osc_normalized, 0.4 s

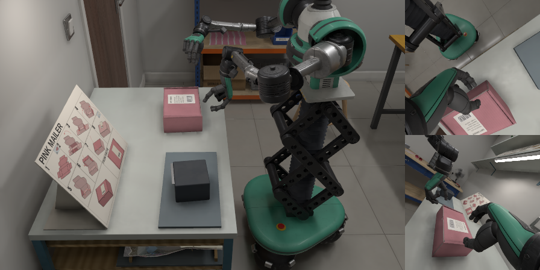R 490 -160 183, 20 54 -82, 30 76 57, 47, tips 15 16 124, 24 78 125, 6 78 125, -10 40 66, -22 39 60. L 438 84 112, 77 0 -64, 64 1 77, 33, tips 15 -23 124, 23 -71 126, 7 -71 125, -10 -40 66, -22 -39 60. Base. Camera 545 1388 901, -5 -81 -58, -100 6 0

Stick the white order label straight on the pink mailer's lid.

[-0.012, -0.079, 0.029, 0.000, -0.004, -0.003, -0.19, 0.000, -0.006, 0.001, 0.000, 0.007, 0.000, 0.000, 0.007, 0.000, 0.000, 0.000, 0.000, 0.000, 0.000, 0.000, 0.078, 0.477, 0.200, 0.000, 0.000, 0.000, -0.03, -0.003, 0.056, 0.000, 0.000, -0.062, 0.000, 0.000, -0.061, 0.000, 0.000, 0.000, 0.000, 0.000, 0.000, 0.000, 0.000, 0.000, 0.000]
